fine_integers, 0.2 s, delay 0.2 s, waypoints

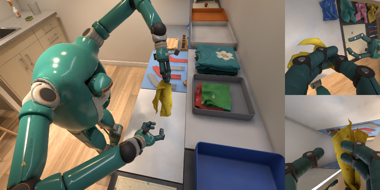R 457 -148 226, 33 80 -50, -93 37 -1, 27, tips 0 -22 145, 12 21 147, -12 21 147. L 473 45 368, 24 -57 -78, -22 -82 53, 0, tips 0 1 145, 12 1 146, -12 -7 148. Base. Camera 526 -557 877, -20 67 -71, 97 22 -7
45673,-14831,22611,-12225,17987,6913,2654,0,-2247,14543,1151,2133,14658,-1152,2100,14678,47289,4472,36844,25091,-1895,3999,0,0,83,14518,1151,58,14640,-1152,-723,14774,0,0,0

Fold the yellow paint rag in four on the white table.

44833,-12994,21276,-12235,17987,6898,2678,0,-2277,14551,1152,2102,14663,-1151,2119,14713,47299,4513,36779,25090,-1889,3996,0,0,-1260,13813,1151,1058,14142,-1151,650,14145,0,43,0
